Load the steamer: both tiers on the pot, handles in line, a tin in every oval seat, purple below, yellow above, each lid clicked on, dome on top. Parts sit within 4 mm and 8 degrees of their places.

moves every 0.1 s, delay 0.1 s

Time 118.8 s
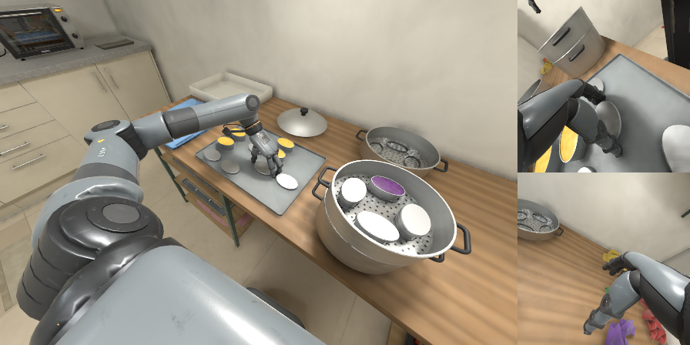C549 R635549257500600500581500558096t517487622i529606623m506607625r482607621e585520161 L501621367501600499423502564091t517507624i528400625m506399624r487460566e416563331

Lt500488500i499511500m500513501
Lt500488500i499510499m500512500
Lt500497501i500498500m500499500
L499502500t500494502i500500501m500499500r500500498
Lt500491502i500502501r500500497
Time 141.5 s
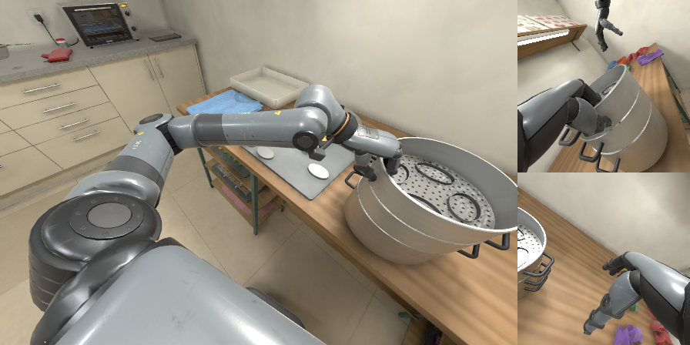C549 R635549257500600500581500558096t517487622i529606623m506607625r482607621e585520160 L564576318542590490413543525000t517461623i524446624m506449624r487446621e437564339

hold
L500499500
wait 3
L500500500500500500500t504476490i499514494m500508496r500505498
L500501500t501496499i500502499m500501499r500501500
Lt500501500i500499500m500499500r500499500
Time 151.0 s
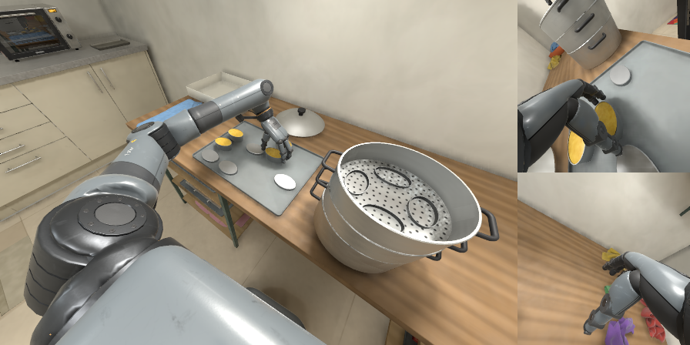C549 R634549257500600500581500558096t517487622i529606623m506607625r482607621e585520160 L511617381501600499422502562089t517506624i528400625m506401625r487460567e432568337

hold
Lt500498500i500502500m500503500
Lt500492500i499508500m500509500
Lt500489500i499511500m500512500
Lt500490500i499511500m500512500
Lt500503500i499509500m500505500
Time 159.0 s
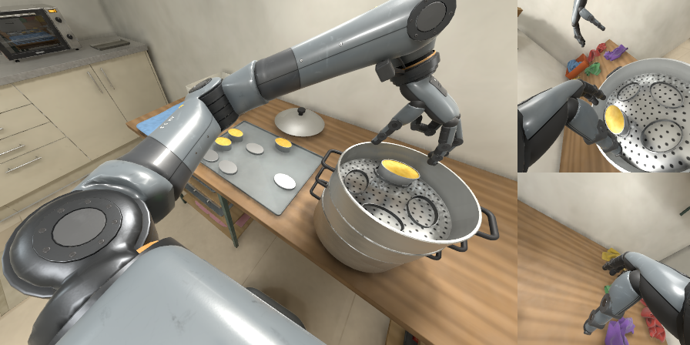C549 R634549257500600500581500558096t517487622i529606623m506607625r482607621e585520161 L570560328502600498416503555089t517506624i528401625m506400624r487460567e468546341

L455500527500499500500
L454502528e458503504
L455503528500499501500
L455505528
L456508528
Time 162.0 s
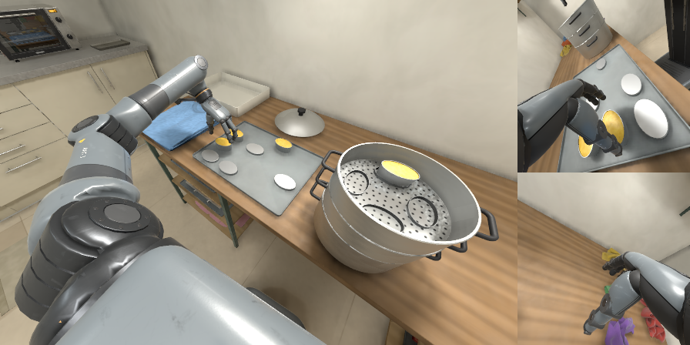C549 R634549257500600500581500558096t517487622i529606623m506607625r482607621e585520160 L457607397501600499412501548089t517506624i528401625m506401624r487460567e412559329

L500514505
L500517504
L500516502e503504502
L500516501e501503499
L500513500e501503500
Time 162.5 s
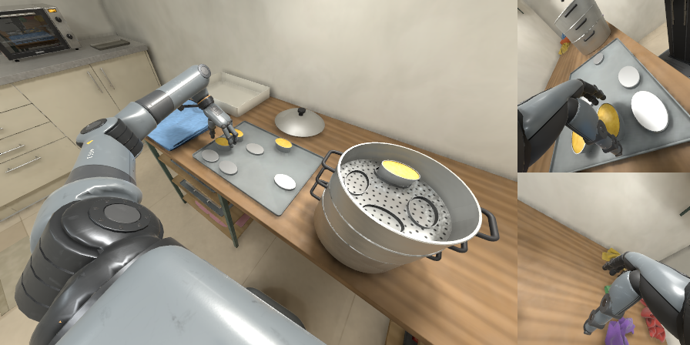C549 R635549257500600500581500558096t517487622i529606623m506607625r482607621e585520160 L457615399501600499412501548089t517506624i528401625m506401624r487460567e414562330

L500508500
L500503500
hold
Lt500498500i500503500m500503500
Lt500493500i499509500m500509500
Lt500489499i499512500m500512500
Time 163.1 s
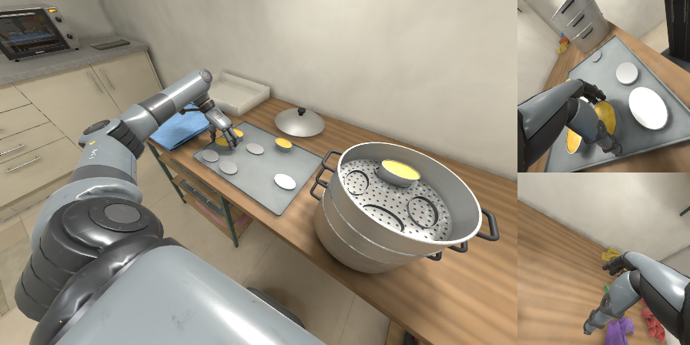C549 R634549257500600500581500558096t517487622i529606623m506607625r482607621e585520160 L457617399501600500412501548086t517505624i528403625m506402624r487460567e414563330

Lt500490499i499512500m500512500
Lt500494500i500505500m500505500
Lt500498501i500501500m500501500
Lt500491501i500502500m500502500r500500498
Lt501486501i500505501m500504500r500500497
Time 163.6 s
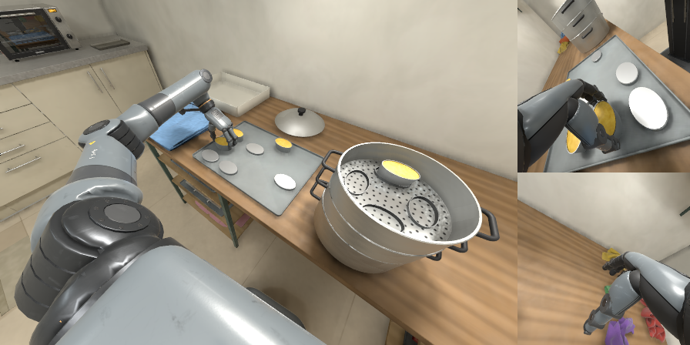C549 R634549257500600500581500558096t517487622i529606623m506607625r482607621e585520160 L457617399501600500412501548072t517500624i527411625m506411624r487460567e414563330

Lt501485501m500505500
Lt501486500i499508500m500507499r500500497
Lr500500497
hold
Lr500500497
L500498500
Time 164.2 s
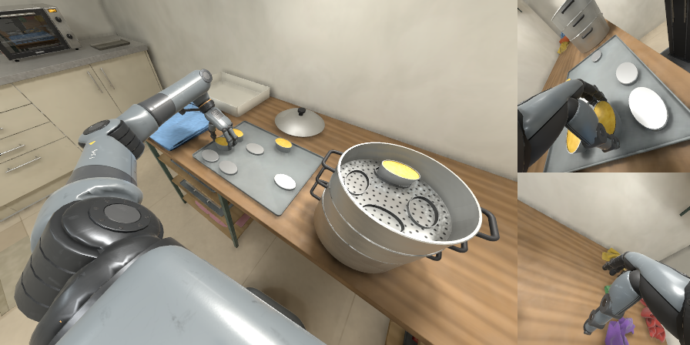C549 R634549257500600500581500558096t517487622i529606623m506607625r482607621e585520160 L457617399501600500412501548070t517498624i527412625m506411624r487460562e414563330

L500490499
L502481498r500499498
L509477490500501500500
L518477481
L525476474500501500500r500499498
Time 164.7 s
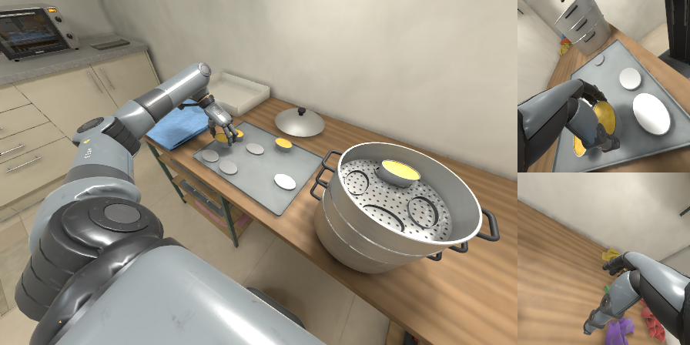C549 R634549257500600499581500558096t517487622i529606623m506607625r482607621e585520160 L460610396501600500412501548070t517498624i527412625m506411624r487459558e410559328

L529475469500501499500
L531474467500501499500
L531474467e491486494
L531474467499501500500e494485496
L531474467
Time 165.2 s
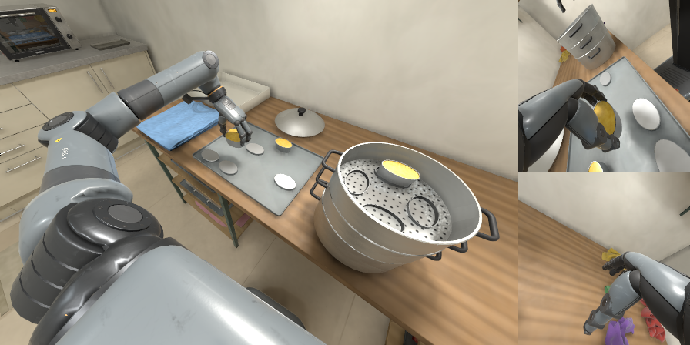C549 R635549257500600499581500558096t517487622i529606623m506607625r482607621e585520160 L476596379501600500413500550070t517498624i527412625m506411624r487458556e404552324

L532474467500502499500
L531474468
L531474468499501500500
L531475468499501500500
L531475468
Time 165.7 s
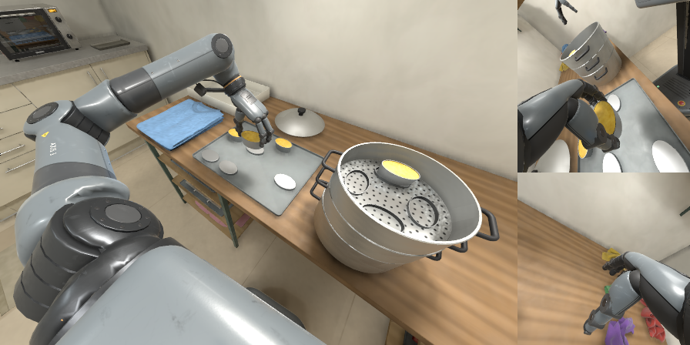C549 R634549257500600500581500558096t517487622i529606623m506607625r482607621e585520160 L492583363501600500414500552070t517498624i527412625m506411624r487458556e405549325

L531475467500501499500e511496510
L532475467e515495512
L531475468500501500500e518496513
L531475467
L532476467499501499500
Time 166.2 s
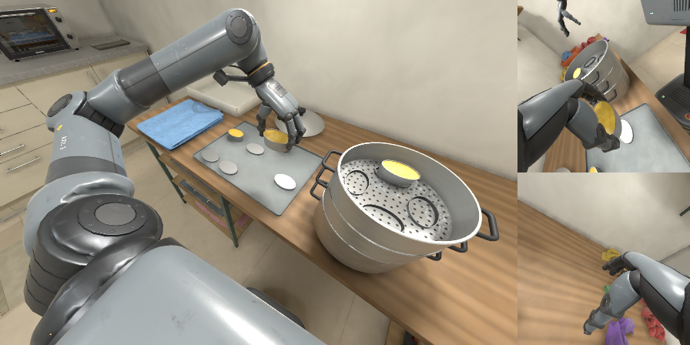C549 R634549257500600500581500558096t517487622i529606623m506607625r482607621e585520160 L511568344500600500415500553070t517498624i527412625m506411624r487458556e415548332

L532479467
L533482466500502500500
L534488464
L535493463500501499500e531496511
L536497463500501499500e534496510
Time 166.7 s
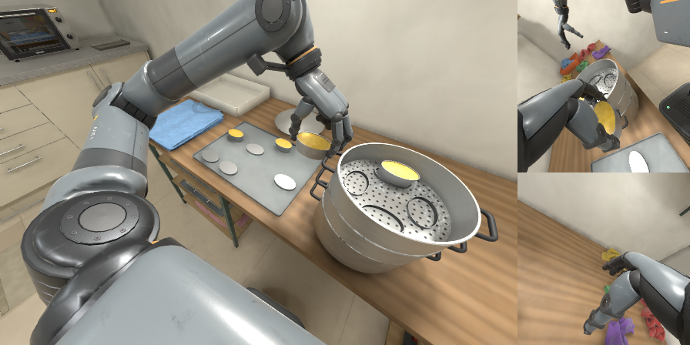C549 R634549257500600499581500558096t517487622i529606623m506607625r482607621e585520160 L528560327500600500417500555070t517498624i527412625m506411624r487458556e428547338

L536500464500501499500e537497509
Re500499500 L536501464e537496507
L536502463500501499500e539494504
L534502464
L532500468500501499500
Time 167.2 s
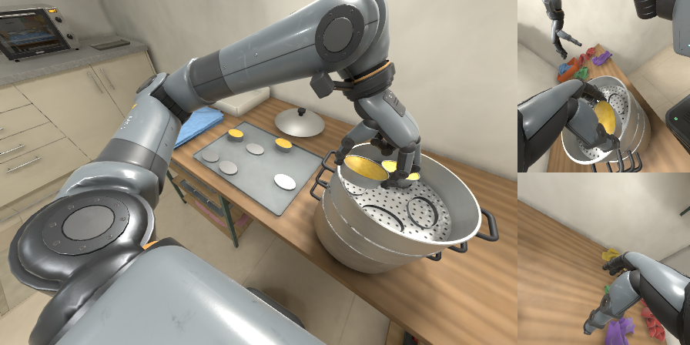C549 R635549257500600499581500558096t517487622i529606623m506607625r482607621e586520160 L548559306500600500418500557070t517498624i527412625m506411624r487458556e449544342

L525500476
L517501483
L508500492
L502500498
hold
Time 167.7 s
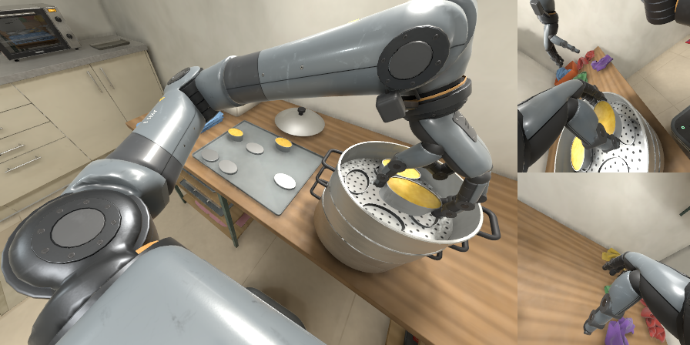C549 R634548257500600500581500558096t517487622i529606623m506607625r482607621e585520161 L559559295500600500418500558070t517498624i527412625m506411624r487458556e463541342

hold
hold
hold
L500507501499500499500
L500516501498499499500
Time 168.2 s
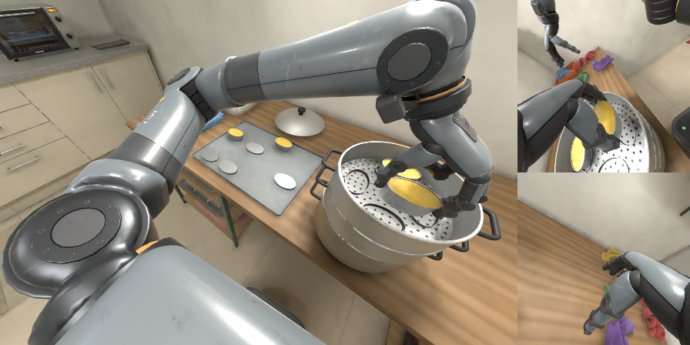C549 R634548257500600500581500558096t517487622i529606623m506607625r482607621e585520161 L559559295501600500418501558070t517498624i527412625m506411624r487458556e463541342

L500524501498499500500
L500527501498499500500
L500524500
L500519500
L499514499
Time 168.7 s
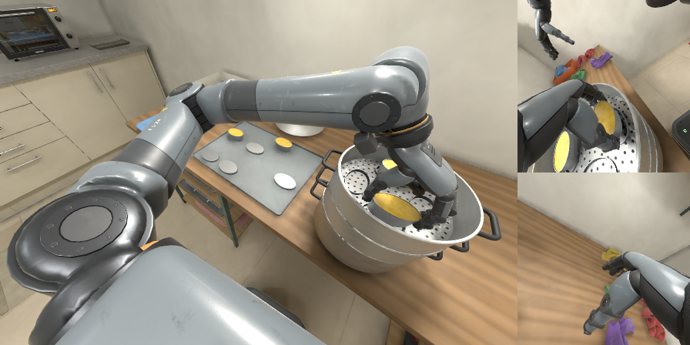C549 R634548257500600500581500558096t517487622i529606623m506607625r482607621e585520160 L560573295501600497417503556070t517498624i527412625m506411624r487458556e459549342

L499510499t501489501i500505500m500505500r500499500
Lt500496500i500502500m500502500
L500501500t500501500i500499500m500499500r500501500
Lt500501500i500499500m500499500r500501500
Lt500502500i500498500m500498500
Lt500502500i500497500m500497500
Lt500505500i501493500m500493500r500500502
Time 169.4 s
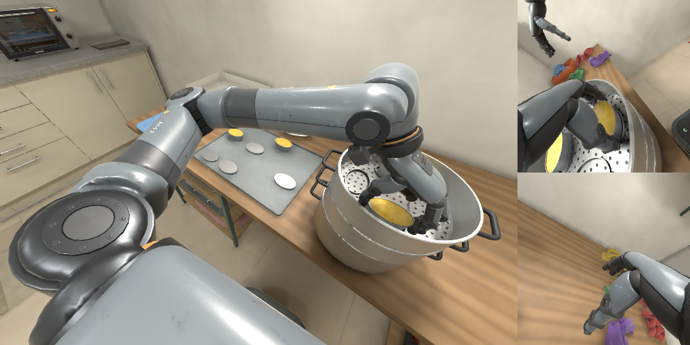C549 R634548257500600500581500558096t517487622i529606623m506607625r482607621e586520161 L559575295502600497417503556073t517500623i528410625m506410624r487458556e459551342

Lt500507500i501491500m500491500r500501505
Lt500505500r500500506
Lr500501506
Lr500501505
Lr500501504
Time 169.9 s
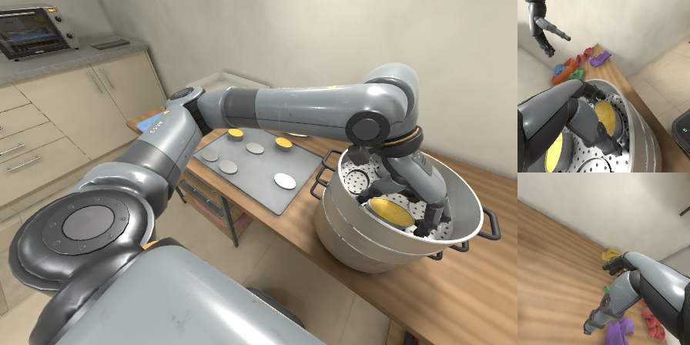C549 R634548257500600500581500558096t517487622i529606623m506607625r482607621e586520161 L559575295502600497417503556090t516507623i528400625m506400624r487459562e459551342

hold
hold
L500490500
L500479500e501487501
L499471501500499500500
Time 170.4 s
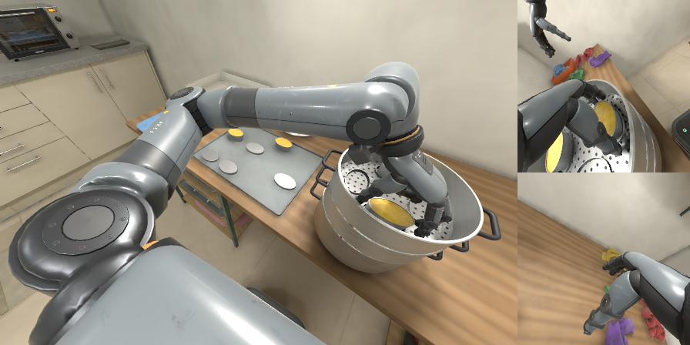C549 R634548257500600500581500558096t517487622i529606623m506607625r482607621e586520161 L560574295502600497417503556090t516507623i528400625m506400624r487460566e459550342

L498468503500498500500t500499500i500501500
L497474507500494500500
L495483513500489500500
L493491518500485500500m500501500
L492497521500482500500
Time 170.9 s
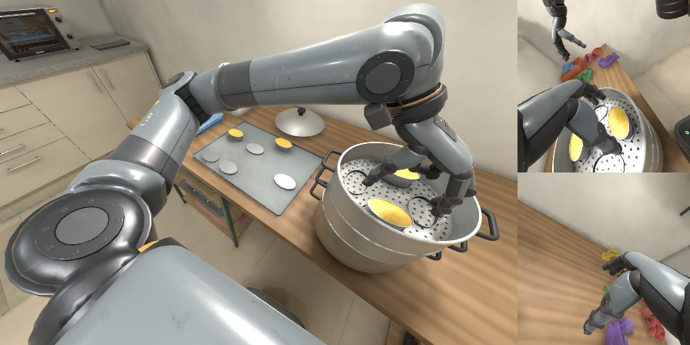C549 R634549257500600500581500558096t517487622i529606623m506607625r482607621e585520160 L558560299502600497411503546089t517506623i528401625m506400624r487460566e456542343

L492500522500481500500
L492500522500482500500
L492500522500482500500
L492501522500481501500
L492501522501481501500
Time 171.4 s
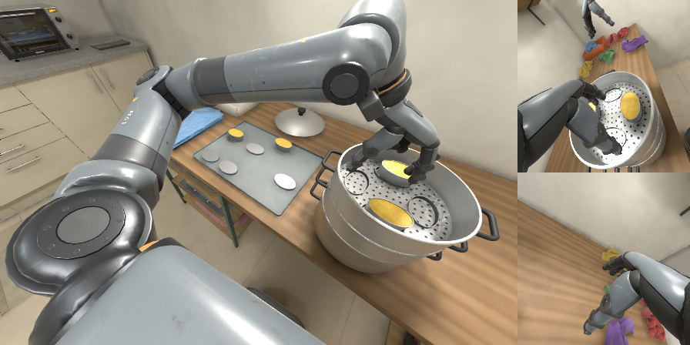C549 R634549257500600500581500558096t517487622i529606623m506607625r482607621e585520160 L554560310503600498401503516088t517506623i528401625m506401624r487460566e447541342

L492500522501482500500
L492500521500482500500
L491501521500482500500
L492501522500482500500
L492501522500481500500e491493497
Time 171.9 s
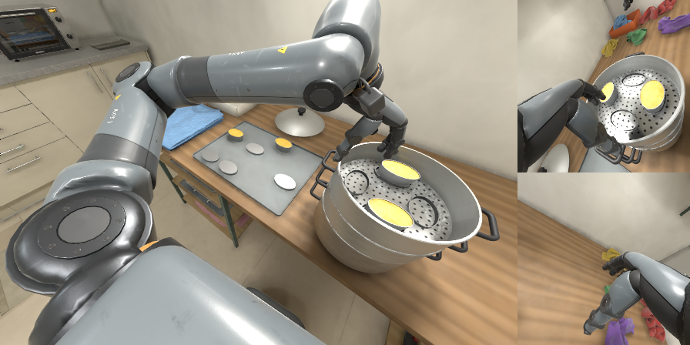C549 R634549257500600500581500558096t517487622i529606623m506607625r482607621e585520160 L549560323503600499403503477088t517506623i528401625m506401624r487460566e438539341

L492501522501481501500
L492501522501482501500
L492501522500482500500
L492502522500481500500
L492503522500481500500
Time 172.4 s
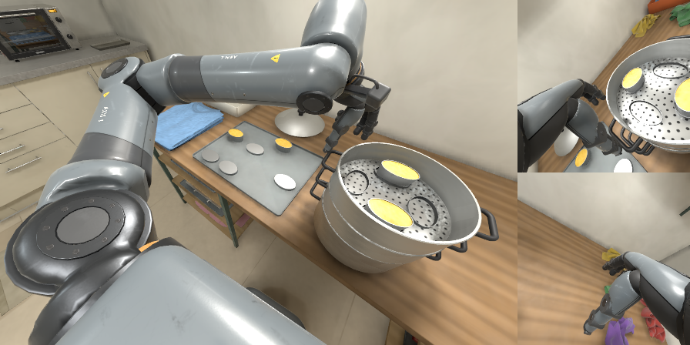C549 R634549257500600500581500558096t517487622i529606623m506607625r482607621e585520160 L544561335503600500417502445088t517506623i528401625m506401624r487460566e435537340

L492503522501482500500
L492507522501482501500
L492511522500482501500
L492514521500482500500
L492514521500481500500
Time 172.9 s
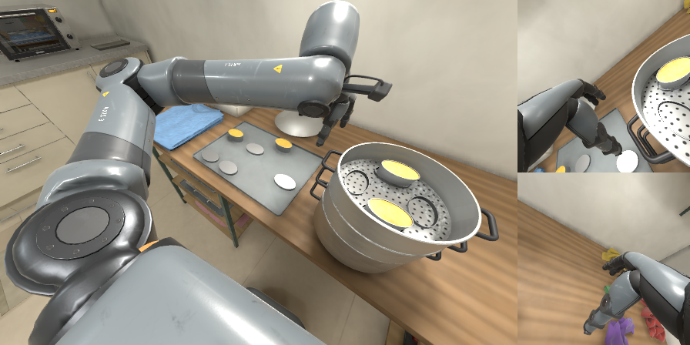C549 R634549257500600500581500558096t517487622i529606623m506607625r482607621e585520160 L540565346502600500438501421088t517506623i528401625m506401624r487460566e435537340

L492515522500481500500
L492515522500482500500
L492516522500482501500e505501501
L492515522501481501500
L492515522501481500500
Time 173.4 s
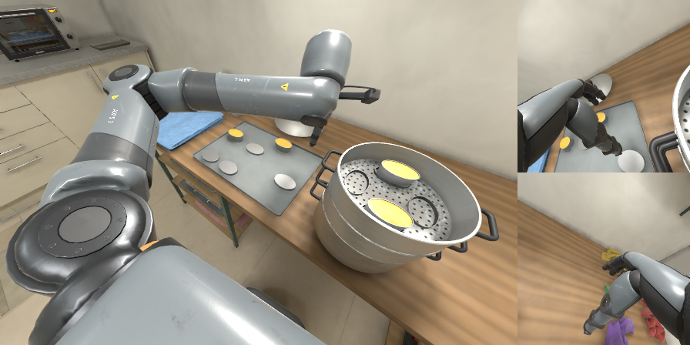C549 R635549257500600500581500558096t517487622i529606623m506607625r482607621e585520160 L536573358501600500469501405088t517506623i528401625m506401624r487460566e437539340

L493516522500482500500
L492517522500482500500
L492516522500482500500
L492516522500482500500
L492516522500482500500
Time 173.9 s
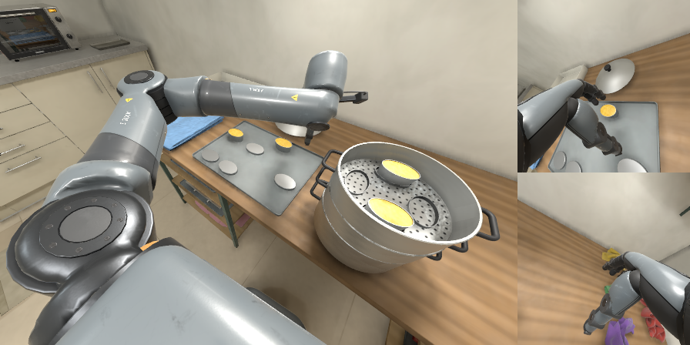C549 R634549257500600500581500558096t517487622i529606623m506607625r482607621e585520160 L532582370501600501504501400088t517506623i528401625m506401624r487460566e441543341

L492517522500481501500
L492518522500481501500
L492518522501482500500
L492519522501482500500e512505502
L492520522500482500500
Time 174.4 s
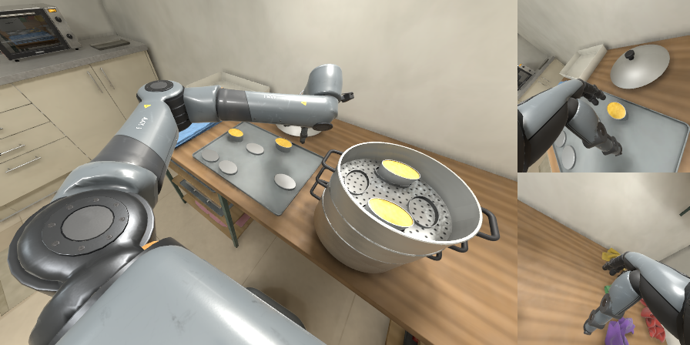C549 R634549257500600500581500558096t517487622i529606623m506607625r482607621e585520160 L527591383500600501538501408088t517506623i528401625m506401624r487460566e446548342

L492521522500482500500
L493523521500482500500
L493523520500483500500
L494520515500487500500
L496514510501491500500
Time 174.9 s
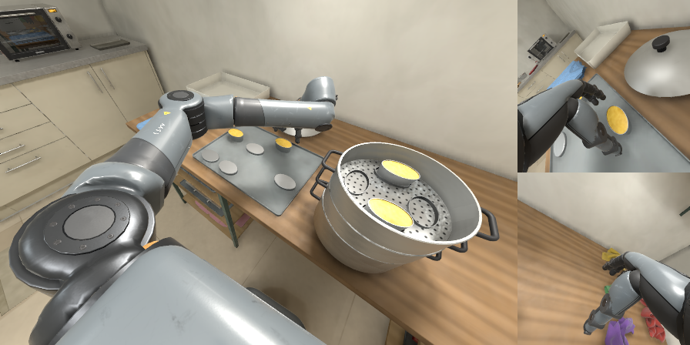C549 R634549257500600500581500558096t517487622i529606623m506607625r482607621e585520160 L522605395499600500569500428088t517506623i528401625m506401624r487460566e456554342

L498507505
hold
L500500500500500500500
hold
hold
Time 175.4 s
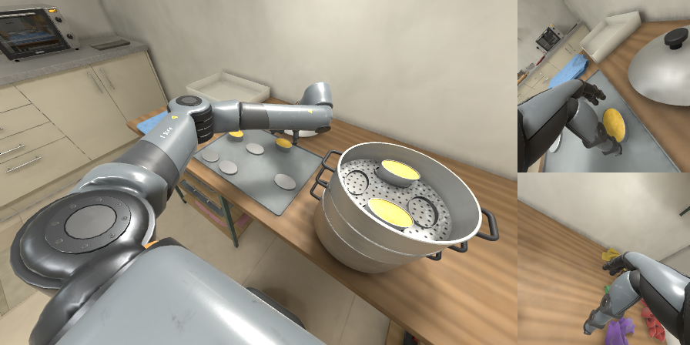C549 R634549257500600500581500558096t517487622i529606623m506607625r482607621e585520160 L522607397499600500573501432088t517506623i528401625m506401624r487460566e457555342

L500507499
L500514498
L500517498
L501516500501500500500
L501515500
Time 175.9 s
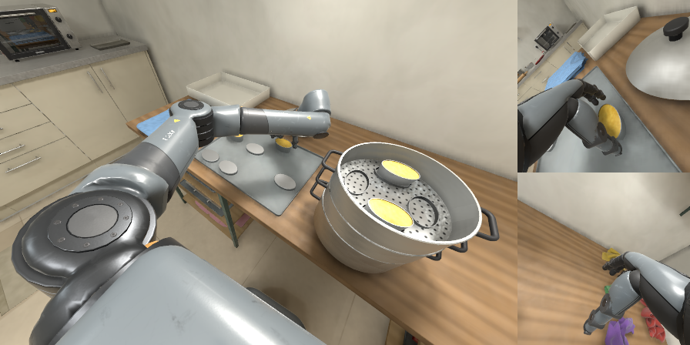C549 R634549257500600500581500558096t517487622i529606623m506607625r482607621e585520160 L522613396499600500573501432088t517506623i528401625m506401624r487460566e457557342

L500513500
L499507500
hold
hold
L500500500t500497500i500503500m500503500
Lt500491500i499509500m500509500
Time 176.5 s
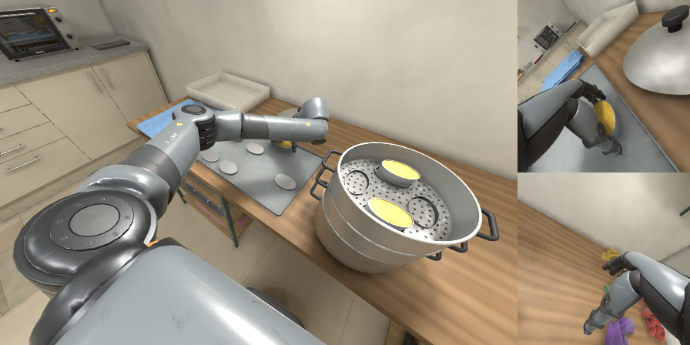C549 R634549257500600500581500558096t517487622i529606623m506607625r482607621e585520160 L522618397499600501573501432087t517505623i528402625m506401624r487460566e458560342

Lt500488500i499512500m500512500
Lt500488500i499512500m500512500
Lt500498500i500501500m500501500
Lt500493501i500501501m500501500r500500499
Lt501487501i500503501m500503500r500500497
Lt501486501i500505501m500505500
